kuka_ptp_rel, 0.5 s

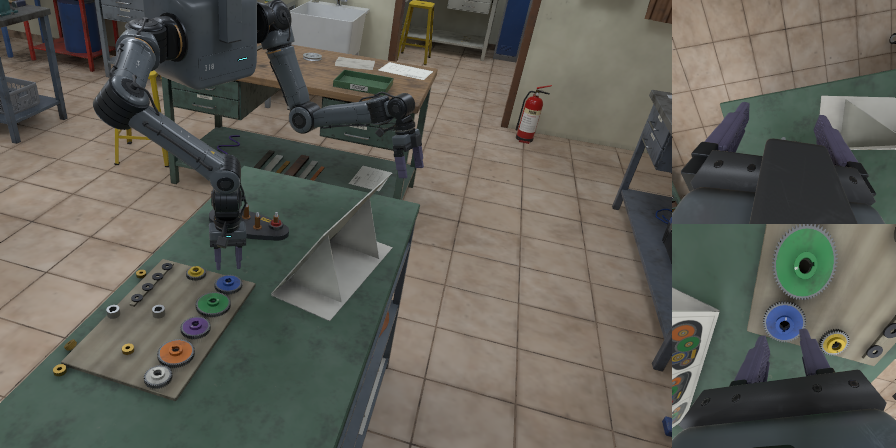R joints 84 50 -123 98 -53 -8 -4, 424 -323 90, 0 0 -100, -65 -76 0, 43. L joints 23 0 11 92 -7 -96 -3, 609 310 226, 34 0 -94, 0 -100 0, 94. Torso joints 612. Base. Camera 1354 -1165 1031, -48 69 -54, 79 61 8

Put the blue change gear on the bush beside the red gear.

R: PTP_REL {A1 -2.44, A2 -1.12, A3 -0.22, A4 -2.66, A5 2.17, A6 -0.20, A7 -1.25}
